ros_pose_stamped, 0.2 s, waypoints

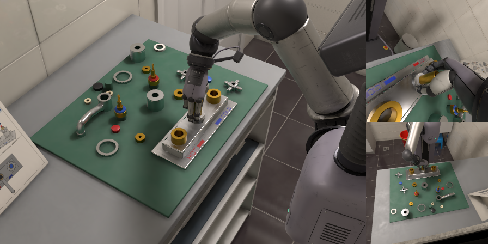R 398 -195 64, 0 0 -100, -7 100 0, 30, tips 12 16 104, 19 58 105, 6 58 105, -9 36 47. Camera 148 544 815, 26 -66 -71, -93 -37 1
pose: {position: {x: 0.3978, y: -0.1945, z: 0.0637}, orientation: {x: -0.034, y: 0.999, z: 0.000, w: 0.000}}
gripper: {position: 0.0298}
thumb: {thumb_x: 0.0116, thumb_y: 0.0156, thumb_z: 0.1045}
index: {index_x: 0.0190, index_y: 0.0577, index_z: 0.1051}
middle: {middle_x: 0.0060, middle_y: 0.0582, middle_z: 0.1048}
ring: {ring_x: -0.0087, ring_y: 0.0360, ring_z: 0.0473}

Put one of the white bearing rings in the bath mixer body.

pose: {position: {x: 0.3981, y: -0.1944, z: 0.0638}, orientation: {x: -0.035, y: 0.999, z: -0.001, w: 0.001}}
gripper: {position: 0.0395}
thumb: {thumb_x: 0.0115, thumb_y: 0.0100, thumb_z: 0.1046}
index: {index_x: 0.0192, index_y: 0.0634, index_z: 0.1054}
middle: {middle_x: 0.0060, middle_y: 0.0636, middle_z: 0.1049}
ring: {ring_x: -0.0086, ring_y: 0.0357, ring_z: 0.0480}
